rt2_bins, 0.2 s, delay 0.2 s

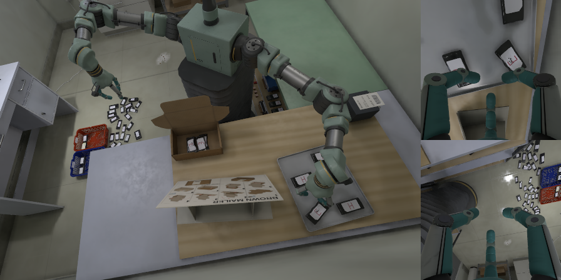R 466 -313 1059, 0 0 -100, -6 -100 0, 50, tips 0 -33 147, 28 16 147, -29 16 147. L 420 683 928, 6 13 -99, 42 89 15, 42, tips 0 29 132, 25 -14 132, -25 -14 132. Base. Camera 698 496 1785, -30 -32 -90, -52 84 -13

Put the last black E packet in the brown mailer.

0 128 128 128 128 128 128 165 128 128 128 128 128 128 128 128 128 130 130 128 128 128 130 180 128 128 128 128 128 128 128 128 128 128 128 128
